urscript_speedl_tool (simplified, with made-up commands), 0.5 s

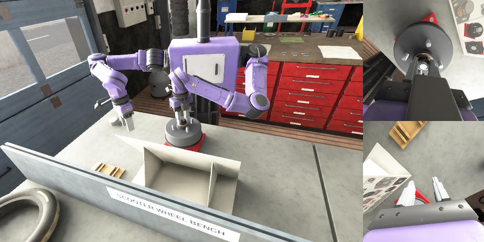R -273 499 674, 0 100 0, -63 0 78, 46. L -29 524 730, 0 100 0, -88 0 -47, 29. Base. Camera 672, -4 59 81, 100 7 0

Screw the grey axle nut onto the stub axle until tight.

right: speedl(in_tool([0.000, 0.000, 0.000, 0.00, 0.00, 0.00]), a=5)
right: rq_move(131)
left: speedl(in_tool([-0.002, -0.001, 0.000, 0.00, 0.00, 0.00]), a=5)
left: rq_move(134)
set_base([0.000, 0.000, 0.000])
